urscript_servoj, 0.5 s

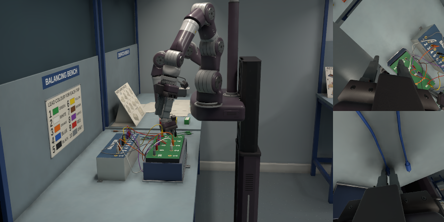R joints 1 43 53 90 49 21 -10, 257 -131 18, -33 28 -90, -65 -76 1, 10. L joints 58 -9 25 120 13 30 -33, 247 444 339, 21 14 -97, 58 -82 1, 50. Torso joints 856. Base. Camera 72 1825 696, 11 -96 -24, -99 -11 -2
servoj([0.0159, 0.7537, 0.9259, 1.5649, 0.8476, 0.3711, -0.1699]) # right
rq_move(227) # right
servoj([1.0182, -0.1609, 0.4444, 2.1025, 0.2184, 0.5317, -0.5767]) # left
rq_move(119) # left
set_torso([0.856])
set_base([0.000, 0.000, 0.0000])

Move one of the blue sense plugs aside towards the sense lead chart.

servoj([0.0382, 0.6923, 0.9143, 1.6209, 0.8537, 0.3848, -0.1389]) # right
rq_move(254) # right
